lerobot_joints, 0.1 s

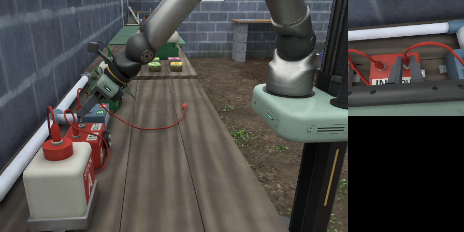R joints -43 42 -30 105 -3 -5 30, 676 174 122, 71 -1 -71, -1 -100 1, 13. Torso joints 520. Base. Camera 507 926 397, -9 -93 -37, -100 9 0
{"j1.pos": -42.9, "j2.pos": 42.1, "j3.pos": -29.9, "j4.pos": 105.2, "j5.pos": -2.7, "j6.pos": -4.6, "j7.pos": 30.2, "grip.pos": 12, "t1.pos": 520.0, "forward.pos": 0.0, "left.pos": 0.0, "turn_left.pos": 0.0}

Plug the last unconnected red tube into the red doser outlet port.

{"j1.pos": -42.8, "j2.pos": 42.5, "j3.pos": -29.7, "j4.pos": 105.1, "j5.pos": -2.6, "j6.pos": -5.0, "j7.pos": 30.3, "grip.pos": 0, "t1.pos": 519.9, "forward.pos": 0.0, "left.pos": 0.0, "turn_left.pos": 0.0}
